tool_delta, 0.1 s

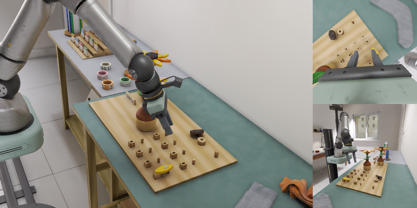R 71 646 927, 42 90 -3, -6 -1 -100, 40. Base. Camera 816, 2 52 85, 100 -5 0

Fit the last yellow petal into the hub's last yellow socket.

R488520516508507484500
